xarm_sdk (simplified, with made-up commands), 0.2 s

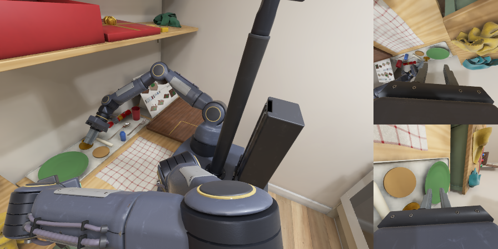R 597 91 858, 1 78 -62, 1 62 78, 19. L 345 374 1010, 58 -38 -72, 54 84 0, 40. Base. Camera -40 505 1472, 26 -77 -58, -91 -39 11
right.set_servo_cartesian([597.4, 90.8, 858.1, 128.4, 0.1, 179.4])
right.set_gripper_position(148)
left.set_servo_cartesian([345.2, 373.8, 1009.5, -179.8, 44.0, 147.2])
left.set_gripper_position(309)
base.move(0.0, 0.0, 0.0)

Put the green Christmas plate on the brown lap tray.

right.set_servo_cartesian([625.6, 84.9, 842.0, 128.0, 0.1, 178.9])
left.set_servo_cartesian([345.7, 373.8, 1009.4, -179.8, 44.0, 147.2])
base.move(-0.1, 0.1, 0.0)
